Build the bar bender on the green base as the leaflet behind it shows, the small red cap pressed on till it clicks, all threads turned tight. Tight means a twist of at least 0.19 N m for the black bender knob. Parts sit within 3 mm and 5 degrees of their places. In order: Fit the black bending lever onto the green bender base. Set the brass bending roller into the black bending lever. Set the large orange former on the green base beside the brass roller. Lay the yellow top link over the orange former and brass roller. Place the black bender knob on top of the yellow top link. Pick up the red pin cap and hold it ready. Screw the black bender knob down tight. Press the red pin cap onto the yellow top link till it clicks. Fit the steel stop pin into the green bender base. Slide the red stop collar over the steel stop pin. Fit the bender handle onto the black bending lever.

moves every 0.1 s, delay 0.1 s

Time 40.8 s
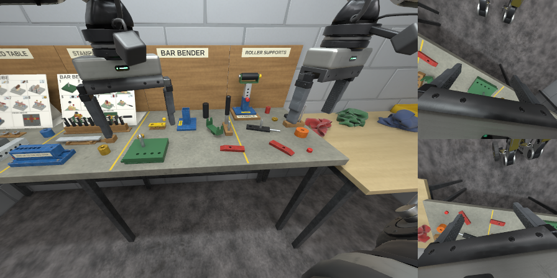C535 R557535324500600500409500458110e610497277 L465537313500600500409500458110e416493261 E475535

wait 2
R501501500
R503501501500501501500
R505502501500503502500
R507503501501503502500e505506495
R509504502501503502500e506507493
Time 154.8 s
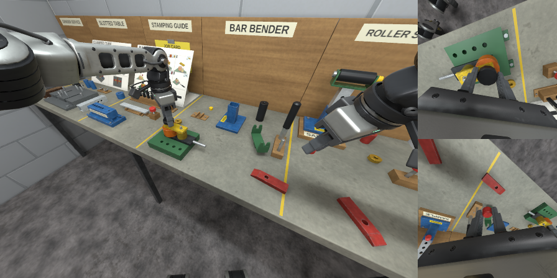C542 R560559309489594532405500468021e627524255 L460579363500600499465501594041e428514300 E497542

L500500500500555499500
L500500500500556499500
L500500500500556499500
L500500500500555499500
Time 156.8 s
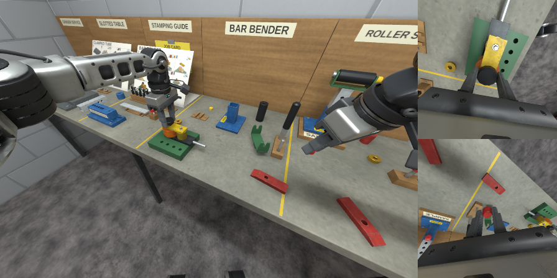C542 R560560309489594532405500468021e627524255 L460580363500600500442500418041e424523301 E497542

L499500500499555500500
L499500500500555500500
L499500500500555500500
L499500500500555500500
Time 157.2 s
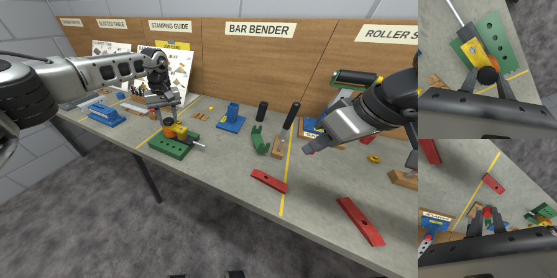C542 R560560309489594532405500468021e627524255 L460580363501600499401500487041e424523301 E497542

L499500500500543500500
L500500500500521500500
hold
hold
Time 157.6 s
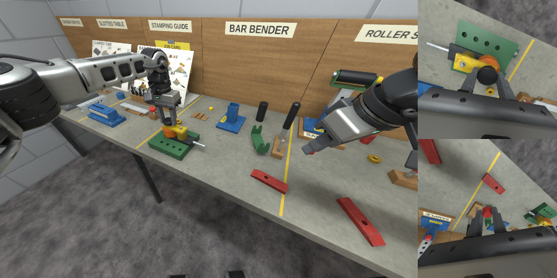C542 R560560309489594532405500468021e627524255 L460580363500600499406500535041e425524301 E497542

L500500500500500500510
hold
hold
L500500500
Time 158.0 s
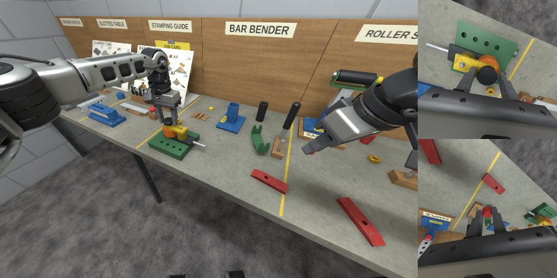C542 R560560309489594532405500468021e627524255 L460580363500600499406500535051e425524301 E497542

L500500500500496500500
L500500500500477500500
L500500500500457500500
L500500500500447501500
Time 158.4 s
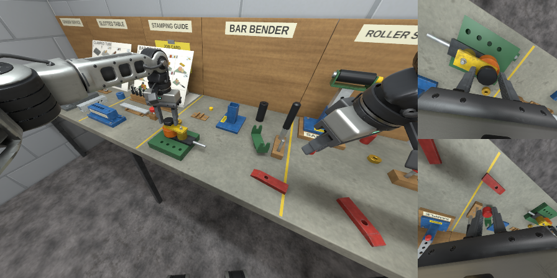C542 R560560309489594532405500468021e627524255 L460580363500600499400500503051e424524301 E497542

L500500500500445501500
L500500500500445500500
L500500500500445500500e500495499
L500500500500445500500
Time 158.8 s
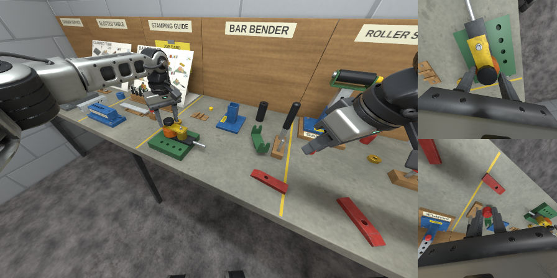C542 R560560309489594532405500468021e627524255 L460580363500600499430500429051e425522301 E497542

L501500500500445501500
L500500500500445501500
L500499500500445500500
L500500500500445500500
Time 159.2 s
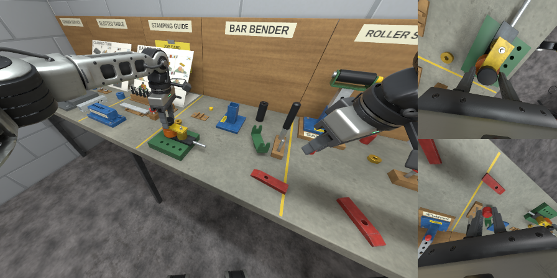C542 R560560309489594532405500468021e627524255 L460580363500600499504499400051e425521301 E497542

L499500500500445500500
L500500500500445501500
L500500500500445501500e502494499
L501500500500445500500
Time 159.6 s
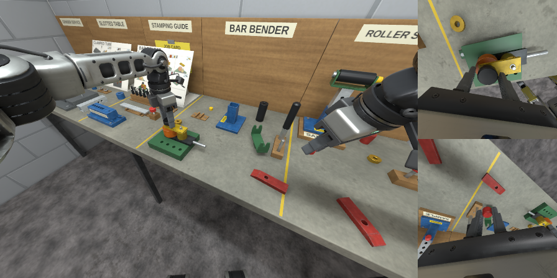C542 R560560309489594532405500468021e627524255 L460580363500600499576500435051e425520301 E497542

L500500500500445500500
L500500500500445500500
L500500500500445501500
L500500500500445501500
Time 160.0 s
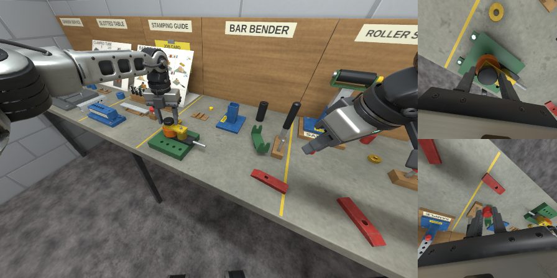C542 R560560309489594532405500468021e627524255 L460580363500600499599500512051e426518301 E497542

L500500500500445500500
L500500500500445500500
L500500500499445501500e505493499
L501500500500445501500
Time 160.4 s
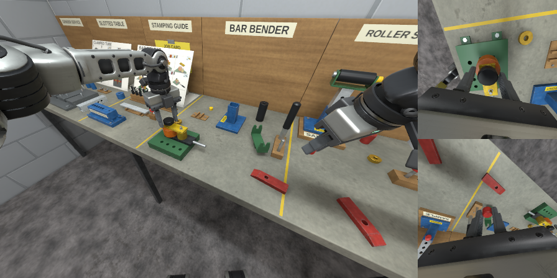C542 R560560309489594532405500468021e627524255 L460580363500600499559501581051e427516300 E497542

L500500500500445500500
L499500500500445500500
L499500500500445500500
L501500500500445500500
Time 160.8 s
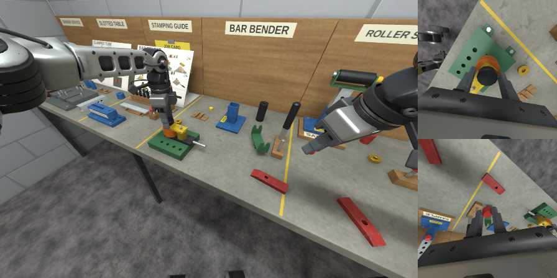C542 R560560309489594532405500468021e627524255 L460580363500600500481500598051e427514300 E497542

L500500500499448501500
L500499500499468501500
L500500500500489500500
hold
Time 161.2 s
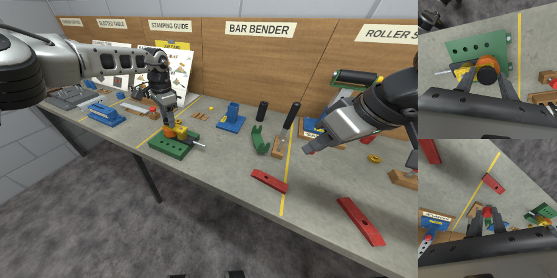C542 R560560309489594532405500468021e627524255 L460580363500600499437501577051e428513300 E497542

L500500500500500500460
L500500500500500500460
L500500500500500500460
L500500500500500500490
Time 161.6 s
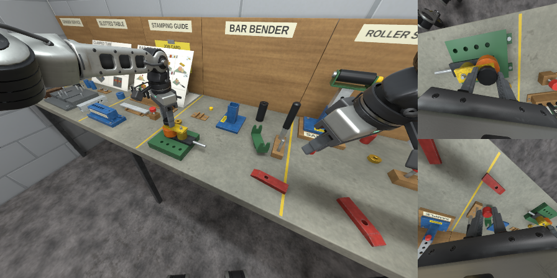C542 R560560309489594532405500468021e627524255 L460580363500600499437501577041e428513300 E497542

L500500500500504500490
L500500500500522500490
L500500500500542500500
L500500500500551499500
